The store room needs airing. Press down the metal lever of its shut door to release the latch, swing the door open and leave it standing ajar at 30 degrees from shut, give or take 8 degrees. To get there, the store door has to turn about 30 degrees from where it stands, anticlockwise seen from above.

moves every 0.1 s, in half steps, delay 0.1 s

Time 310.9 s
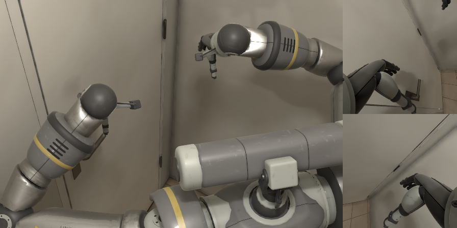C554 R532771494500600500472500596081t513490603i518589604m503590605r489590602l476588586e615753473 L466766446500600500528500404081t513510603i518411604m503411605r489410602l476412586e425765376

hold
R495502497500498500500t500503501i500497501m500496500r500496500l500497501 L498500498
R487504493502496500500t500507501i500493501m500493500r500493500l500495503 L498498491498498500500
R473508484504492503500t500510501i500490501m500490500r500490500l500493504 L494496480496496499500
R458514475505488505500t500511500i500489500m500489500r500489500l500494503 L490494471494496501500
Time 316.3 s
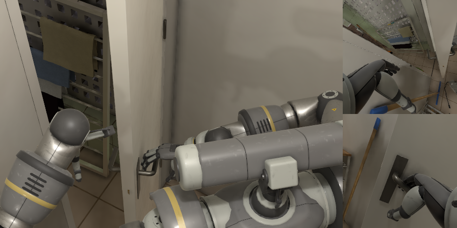C554 R504829443461589476409465521059t513503604i518575605m503575605r490576602l477572593e619782468 L452760408504596474547475415081t513510603i518411604m503411605r489410602l476412586e428747336

R553488511529486498500l500504499
R541488510529490498500
R533488509527492497500m500502500l499504499
R521490506521494498500m500502500l499503499
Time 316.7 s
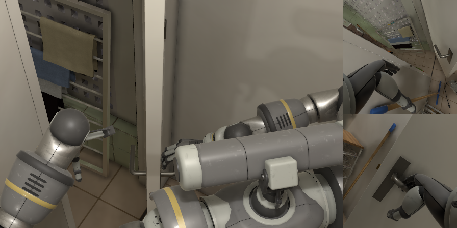C554 R515827446464593493407464505059t513503604i518575605m503574605r490576602l478575592e627775467 L452760408504596474547475415081t513510603i518411604m503410605r489410602l476412586e428747336

R511494504512496500500m500501500e513500495
R505498503
R502500500502500500500
R500500500
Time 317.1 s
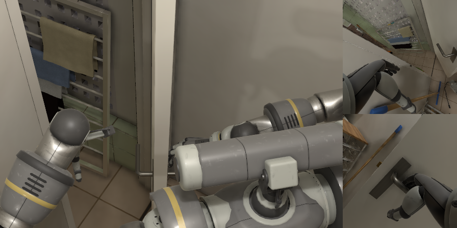C554 R518826447464593500407464499059t513503604i518575605m503576605r490576602l477576591e629775466 L452760408504596474547475415081t513510603i518411604m503411605r489410602l476412586e428747336

hold
R500498500t500499500i500501500r500501500l500502499
R504492501t500496500i500505500m500504500r500504500l500505498
R508482502t500492500i500508500m500508500r500508500l500507497
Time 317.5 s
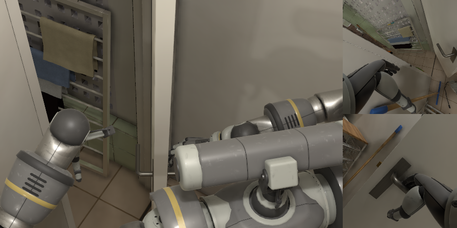C554 R518825447464593500407464499061t513503604i518576605m503576605r490577602l477577591e629774466 L452760408504596474547475415081t513510603i518411604m503411605r489410602l476412586e428747336

R513464507t500490500i500509500m500510500r500510500l499508496
R519448516500502500500t500489499i500510499m500511500r500508500l499509496
R524438533500508502500r500507500
R524438550499516504500
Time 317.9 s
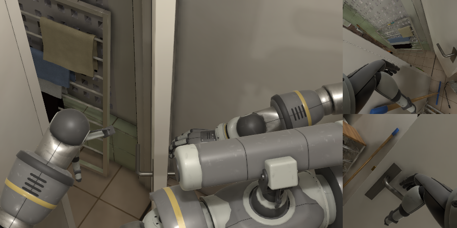C554 R522815451463593501407463502081t512490604i518589604m503589606r489587602l477585587e634765466 L452760408504596474547475415081t513510603i518411604m503411605r489410602l476412586e428747336

R527448559501524504500
R530462561501530506500
R539474567501530506500
R547480571501526504500
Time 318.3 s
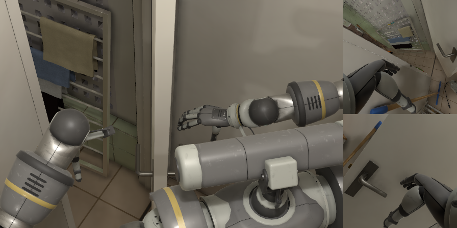C554 R529805465461591509411459520081t512489603i518589604m503590605r489590602l477587586e644762461 L452760408504596474547475415081t513510603i518411604m503411605r489410602l476412586e428747336

R548486565501518504500
R542492552502510502500
R530496535
R518498520
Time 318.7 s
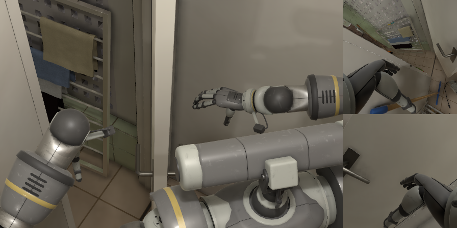C554 R538803476460591514414458528081t512489603i518589604m503590605r489590602l477587586e652759456 L452760408504596474547475415081t513510603i518411604m503411605r489410602l476412586e428747336

R508500510
hold
hold
hold
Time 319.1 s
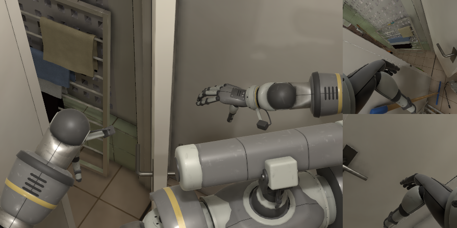C554 R539803478460591514414458528081t512489603i518589604m503590605r489590602l477587586e653758455 L452760408504596474547475415081t513510603i518411604m503411605r489410602l476412586e428747336

hold
hold
hold
hold
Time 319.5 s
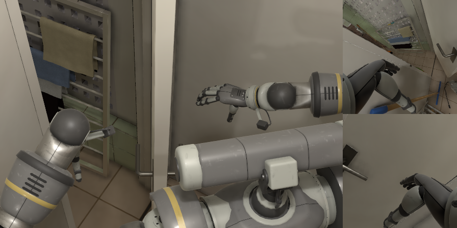C554 R539803478460591514414458528081t512489603i518589604m503590605r489590602l477587586e653758455 L452760408504596474547475415081t513510603i518411604m503411605r489410602l476412586e428747336

hold
hold
hold
hold
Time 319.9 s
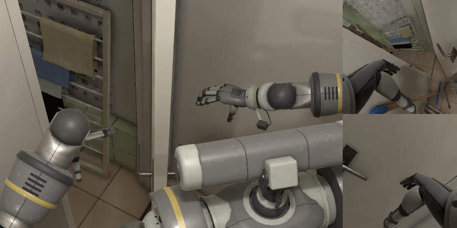C554 R539803478460591514414458528081t512489603i518589604m503590605r489590602l477587586e653758455 L452760408504596474547475415081t513510603i518411604m503411605r489410602l476412586e428747336

done
